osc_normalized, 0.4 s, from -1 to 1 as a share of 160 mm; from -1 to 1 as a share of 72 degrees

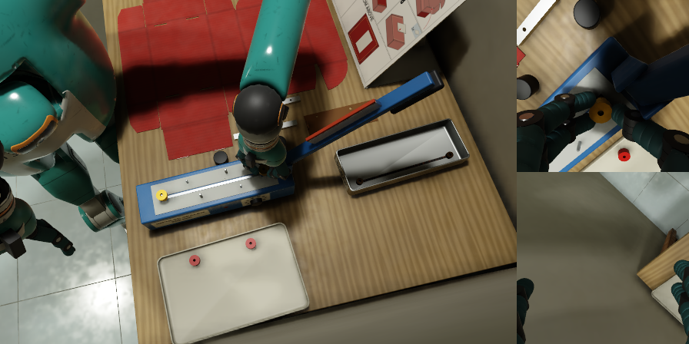R 392 -91 285, 20 -43 -88, -27 84 -48, 126, tips 0 -75 146, 12 74 147, -12 74 147. L 406 316 96, 1 0 -100, 93 37 1, 13, tips 0 16 146, 12 -14 147, -12 -14 146. Base. Camera 643 172 829, -30 17 -94, 58 81 -5

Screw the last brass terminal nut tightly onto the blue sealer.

[0.000, 0.000, 0.000, 0.000, 0.000, 0.000, -1.00, 0.000, 0.000, 0.000, 0.000, 0.000, 0.000, 0.000, 0.000, 0.000, 0.004, -0.010, -0.001, 0.006, -0.003, -0.534, 1.00, 0.000, 0.000, 0.000, 0.000, 0.000, 0.000, 0.000, 0.011, -0.002, 0.000, 0.000, 0.000]
